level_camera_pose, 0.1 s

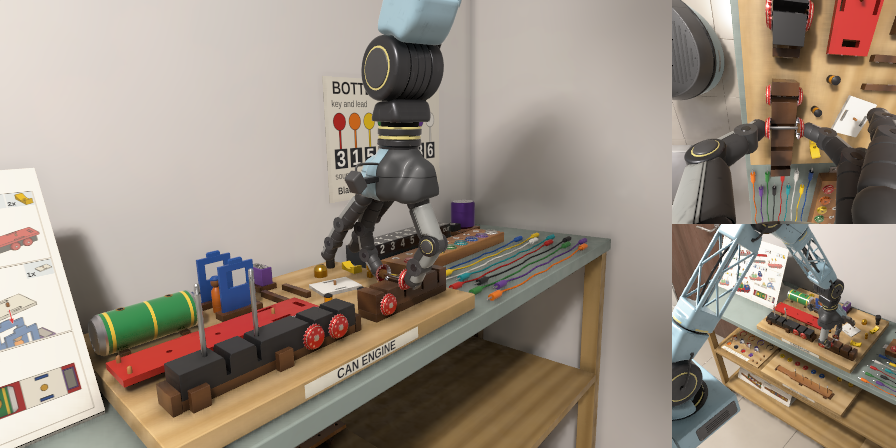R 76 192 644, -6 100 6, -68 -9 72, 45, tips 0 -35 175, 30 112 167, 0 34 177, -30 112 167. Camera 280, -1 19 98, 100 6 0
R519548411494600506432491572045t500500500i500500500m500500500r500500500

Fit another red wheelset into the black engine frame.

R516544408495600506432492573030t500526491i500492505m500460484r500492505
